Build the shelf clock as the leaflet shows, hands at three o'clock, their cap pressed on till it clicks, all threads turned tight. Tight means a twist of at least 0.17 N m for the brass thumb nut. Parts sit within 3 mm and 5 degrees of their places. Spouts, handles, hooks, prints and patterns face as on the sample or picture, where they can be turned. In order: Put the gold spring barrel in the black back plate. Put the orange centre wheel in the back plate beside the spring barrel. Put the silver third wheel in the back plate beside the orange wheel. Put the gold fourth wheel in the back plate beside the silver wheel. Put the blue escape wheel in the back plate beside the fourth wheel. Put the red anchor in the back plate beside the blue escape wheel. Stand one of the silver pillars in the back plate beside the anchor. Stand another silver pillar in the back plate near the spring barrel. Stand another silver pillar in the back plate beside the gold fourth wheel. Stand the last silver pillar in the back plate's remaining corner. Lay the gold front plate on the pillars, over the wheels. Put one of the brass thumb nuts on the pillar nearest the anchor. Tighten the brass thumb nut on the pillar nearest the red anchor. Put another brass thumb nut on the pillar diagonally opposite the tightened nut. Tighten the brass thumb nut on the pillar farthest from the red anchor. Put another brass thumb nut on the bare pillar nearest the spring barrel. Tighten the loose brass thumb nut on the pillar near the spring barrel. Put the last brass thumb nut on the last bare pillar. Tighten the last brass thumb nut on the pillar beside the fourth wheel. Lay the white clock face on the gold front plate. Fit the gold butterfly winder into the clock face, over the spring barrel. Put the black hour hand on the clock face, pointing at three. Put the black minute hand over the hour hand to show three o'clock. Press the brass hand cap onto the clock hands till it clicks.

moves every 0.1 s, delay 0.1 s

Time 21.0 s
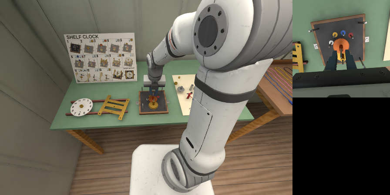C553 R512634358501600501600499501020e532517290

R520474510500500500507
R533493517
R543508521
R549515523499501500500
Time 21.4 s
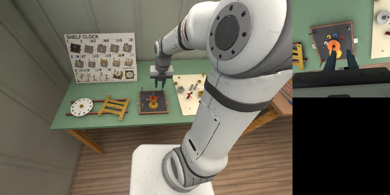C553 R523625363501600500600499501027e535516285

R550516524
R550516523
R549517523
R548517523
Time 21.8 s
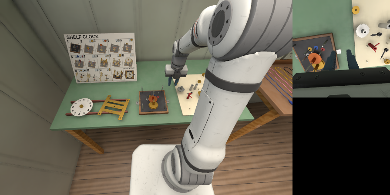C553 R544632373500600499600500500027e540519296

R545518522
R533519516
R519519509
R507512504
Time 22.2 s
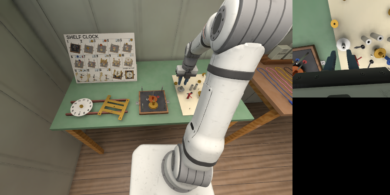C553 R560640381500600499600500500027e546523307

hold
R500500500500500500500
hold
R500501500
R500508500
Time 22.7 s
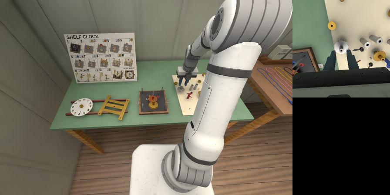C553 R561642381500600499600500500027e548525310

R500515500
R500519500
R500517500
R500510499
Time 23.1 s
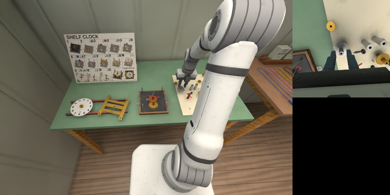C553 R561647381500600499600500500027e548527313

hold
hold
R500499500500500500473
hold
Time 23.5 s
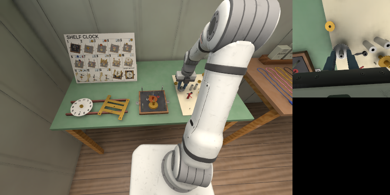C553 R561650381500600499600500500027e548527314

R500500500
hold
hold
hold
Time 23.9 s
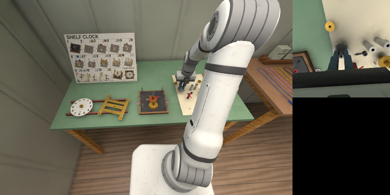C553 R561650381500600499600500500012e548527314

hold
hold
R499490500
R497478499500499500500
R491465496500498500500
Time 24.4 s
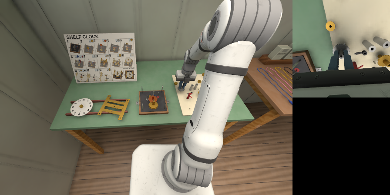C553 R561647381500600499600500500012e548527313

R483459493500498500500
R472461490500497500500
R463468487500495500500
R457477485500494500500
